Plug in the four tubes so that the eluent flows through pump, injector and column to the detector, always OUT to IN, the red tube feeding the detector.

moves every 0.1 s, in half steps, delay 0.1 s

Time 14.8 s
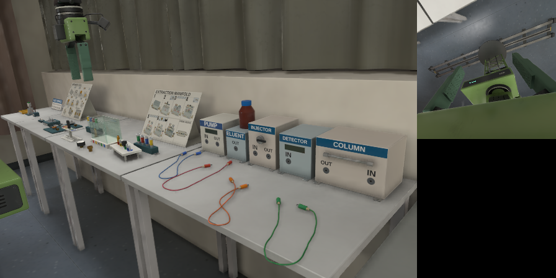C517 R415517463500600500559500419104e355364420

hold
B500498495
B500494481
B500488464
B500483450
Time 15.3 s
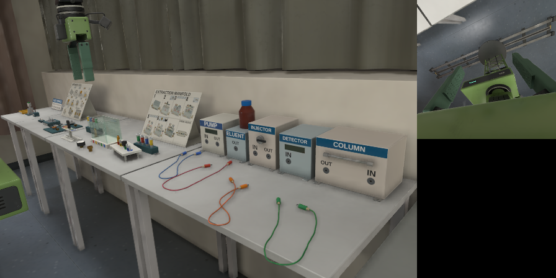C517 R418517459500600500556500417104e356364419

B501480441
B502479438
B503481441
B503484450
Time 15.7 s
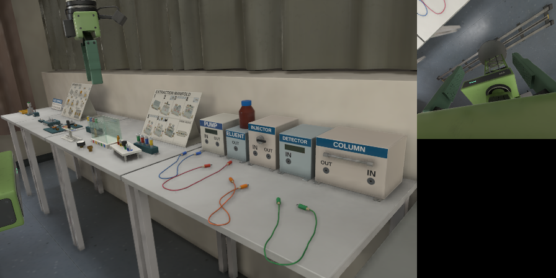C517 R433517437500600500540500408104e364364409

B502489465
B502495482
hold
hold
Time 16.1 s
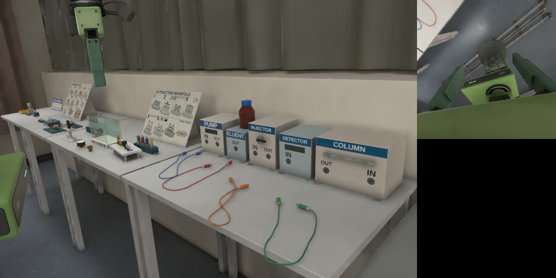C517 R439517425499600500532500405104e369364403

hold
hold
hold
hold
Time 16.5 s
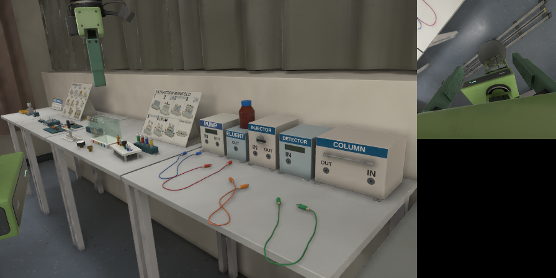C517 R439517426500600500532500405104e369364403

R525502499498496495460
R555502500496494489460
R583504503495490487460
R599504502495486482460
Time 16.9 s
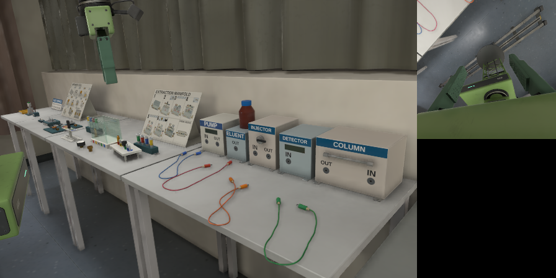C517 R447517426505600498535497406084e373364404

R609504504494486479460
R612504508494486479460
R613504510494484479500
R612504512497482479500
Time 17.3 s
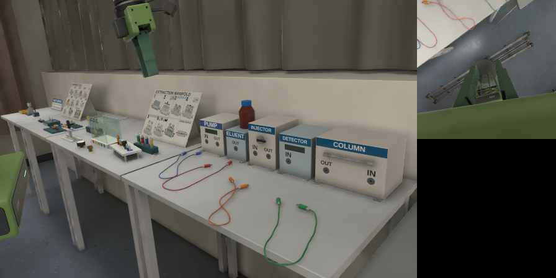C517 R471518427519598495544487411027e387366408

R608504515497482479500
R609504518497482479500
R609504522499482479500
R608506526500480482500
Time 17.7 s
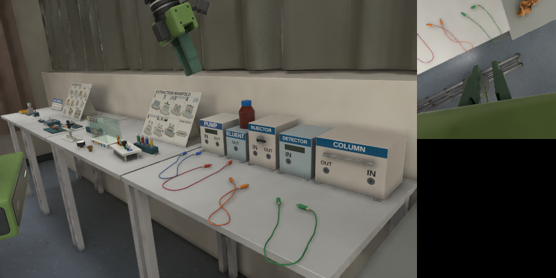C517 R495519431534594497553478418023e402369412

R607508527500478482500
R606510529501478480500
R604510533502478481500
R603510535502476483500
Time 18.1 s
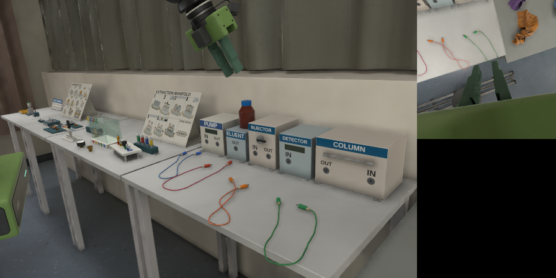C517 R519521437546589504563471428023e417375415

R603514539503474484500
R598516541505474485500
R587516540504474487500
R575516539503476488500
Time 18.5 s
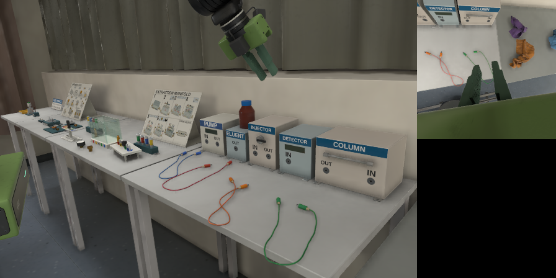C517 R540525446554583515571465440023e434382418

R572518539504476491500
R578528545507470490500
R582540551507466490500
R577546553506464492500
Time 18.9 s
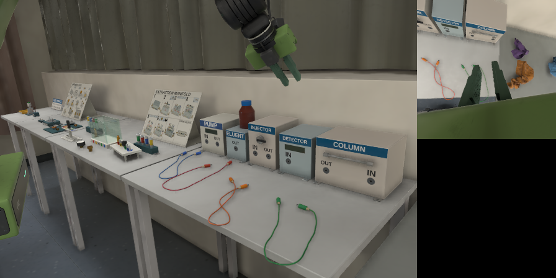C517 R557531456555578530580461455023e449390420

R565550554507462495500
R554556549508462497500
R545562544507464499500
R536566540507464499500
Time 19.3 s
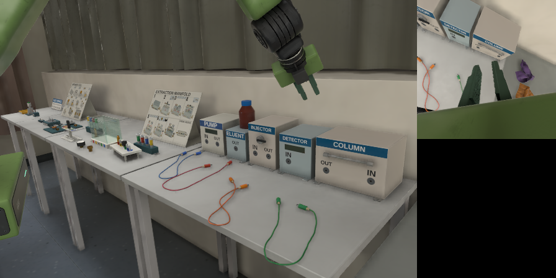C517 R571543467546575548589460477023e468404422

R527570535505462503500
R518574527505462504500
R510578520505464507500
R503580512504464511500
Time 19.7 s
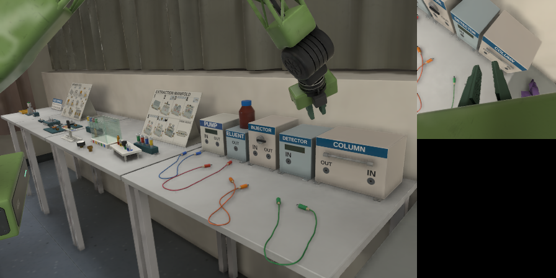C517 R576559474528574561593463502023e485420423

R497582505501464512500
R490584497500466513500
R485586490499466515500
R480588481499466515500
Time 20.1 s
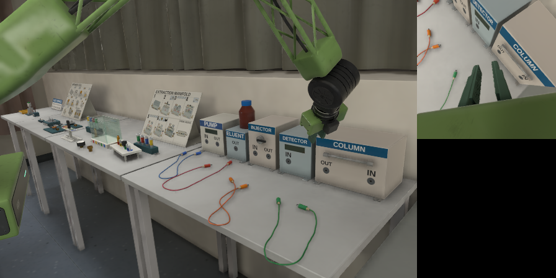C517 R574578475503575566592472527023e499438422

R476586475497468516500
R474586467496468518500
R473584460495468520500
R472584453492472521500
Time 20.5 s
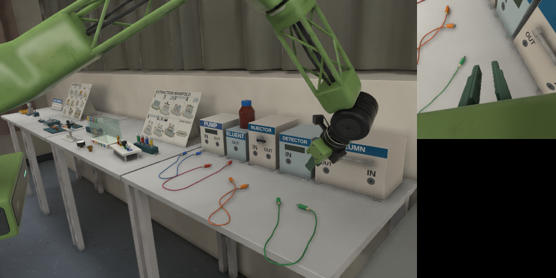C517 R569597468477575562585485550023e511457420

R473574456491474518500
R480554464493480514500
R486534473496488509500
R491516487498494504500
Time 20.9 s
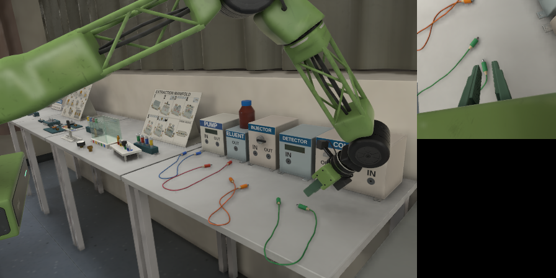C517 R564612459457574552576499565023e519473418

hold
hold
hold
R496510505
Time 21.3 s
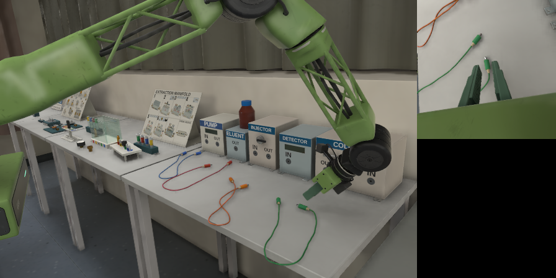C517 R563613458456574551575500566023e520475418

R491524509
R488538512
R488544512
R491536509
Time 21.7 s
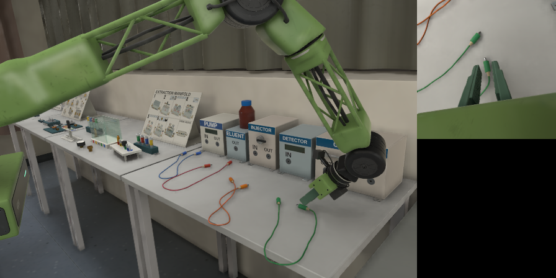C517 R561619460456574551575500566023e521478419

R496522505498500499500
R496512503
R499506502
hold
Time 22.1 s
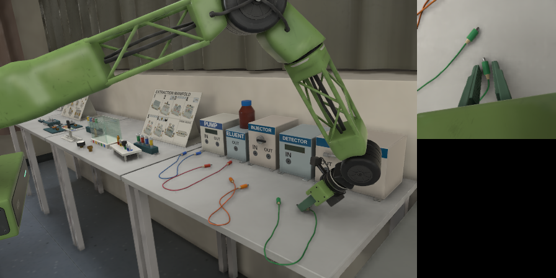C517 R560624461456575550575500566023e522482421

R500500500500500500477
hold
hold
hold
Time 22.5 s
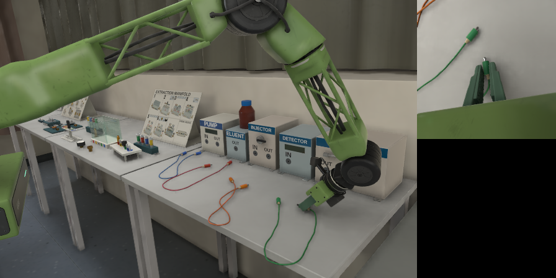C517 R560624461456575550575500566013e522482421

hold
hold
hold
hold
R500482500500506500500
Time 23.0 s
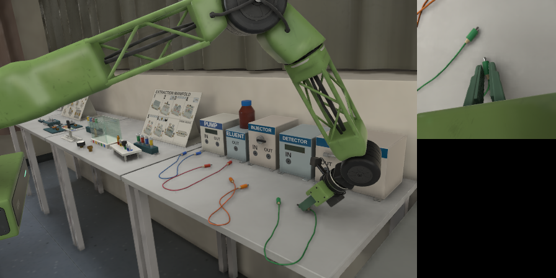C517 R560624461456575550575500566012e522482421

R502466501500512500500
R508458502500524500500
R515460505500534500500
R522462504500536500500
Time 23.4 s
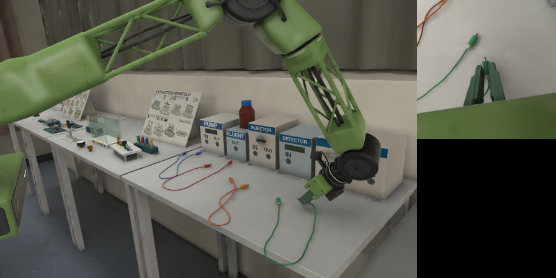C517 R561618462462575554582500558012e520476419

R531466504500536500500
R540478504502538501500
R546486502500538500500
R548492501500538500500
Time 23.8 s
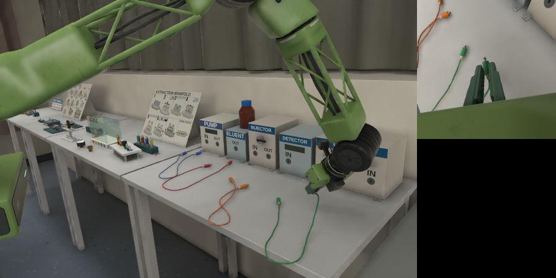C517 R568611463478574563595500532012e517468416

R549498504501538498500
R550502502501538498500
R550500502500536500500
R548500501500536500500
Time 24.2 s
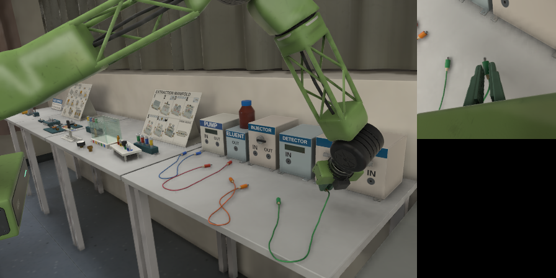C517 R579610463498574567600500504012e517467415

R548500501498538499500
R549500499498538499500
R549500499500538500500
R550502498501538498500
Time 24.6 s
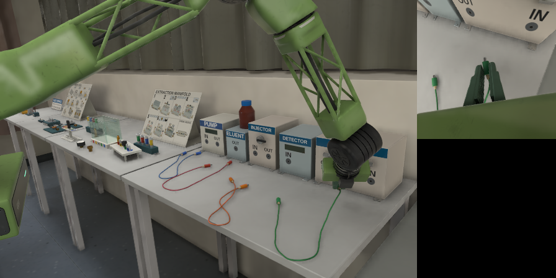C517 R590610464516575564597500475012e516466416

R549500499501538498500
R548502501500538500500
R547504503498538499500
R546506507498536499500
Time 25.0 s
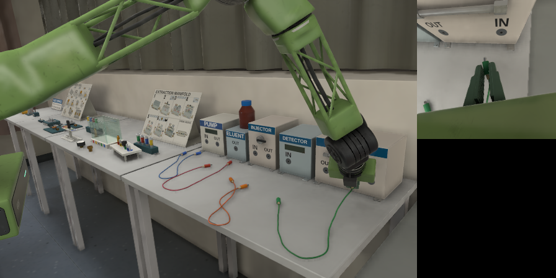C517 R601610463534574558586501448012e516467419

R541506511500534500500
R533508514500526500500
R524508514499516497500
R513504511
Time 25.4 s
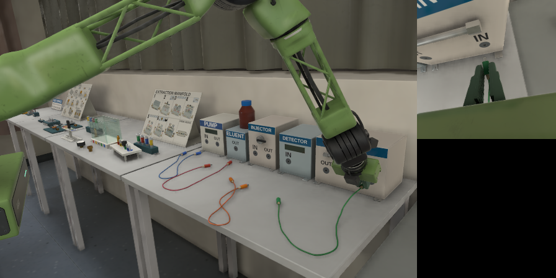C517 R610612466547575547570501429012e516469425

R505502504500502500500
hold
hold
R507500504
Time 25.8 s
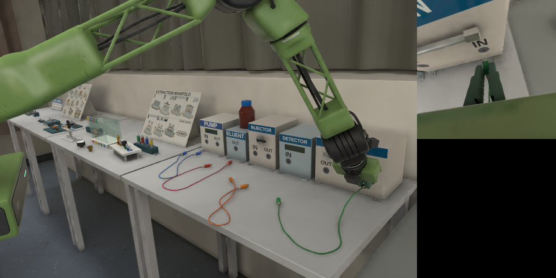C517 R611613467549575545568500427012e516470427

R513500506
R515502510499500502500
R514502509
R511500510
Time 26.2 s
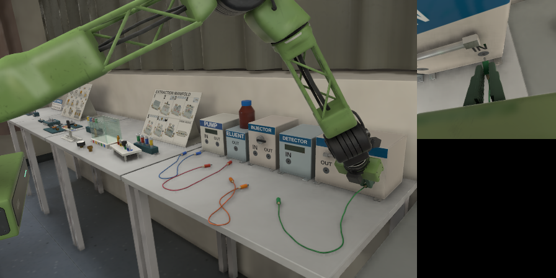C517 R614613468548575545568500427012e517471428

R511500510
R513500511
R517500515
R523500518
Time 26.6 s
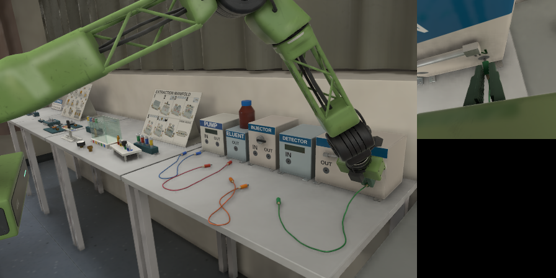C517 R615613469547576545568501427012e517472429

R526500519
R522500515
R522500515
hold
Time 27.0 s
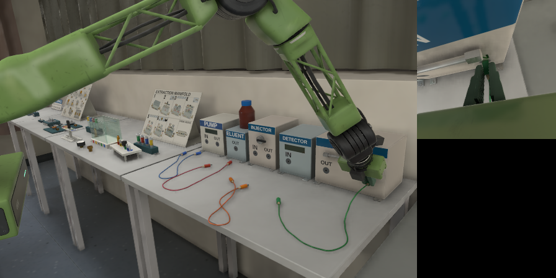C517 R616613471547576545569501427012e517473430

hold
R510500507
R505500503
R503500499502500496500
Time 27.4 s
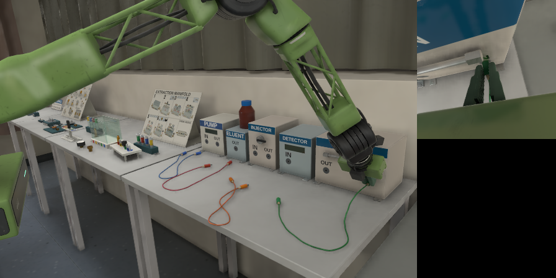C517 R616613471547576545568501427012e517473430

R501500498
hold
hold
R501500498500500500511
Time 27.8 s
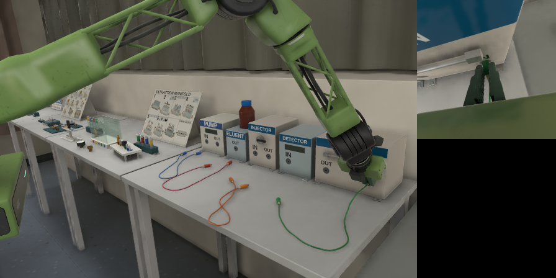C517 R616613471548575545568500427012e517473429

hold
hold
R499498502
R493490496
